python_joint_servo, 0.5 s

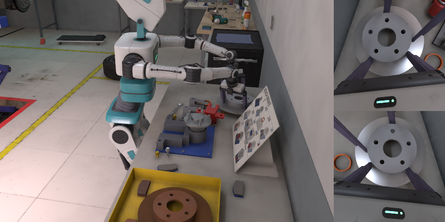R joints 89 9 -102 57 -79 58 -13, 623 15 56, 19 32 -93, 86 -52 0, 128. L joints 86 27 -97 58 -73 65 -43, 635 139 56, 13 -35 -93, -93 -36 0, 126. Torso joints 356. Base. Camera 358 -1719 909, -8 88 -47, 100 9 0
right.servo_j([1.553, 0.163, -1.784, 0.999, -1.377, 1.004, -0.235])
right.gripper.move(0.128)
left.servo_j([1.510, 0.470, -1.688, 1.004, -1.278, 1.126, -0.749])
left.gripper.move(0.126)
torso.move(0.356)
base.move(0.000, 0.000, 0.000)

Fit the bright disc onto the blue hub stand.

right.servo_j([1.529, 0.090, -1.771, 0.880, -1.363, 1.016, -0.283])
left.servo_j([1.495, 0.410, -1.684, 0.938, -1.277, 1.125, -0.757])
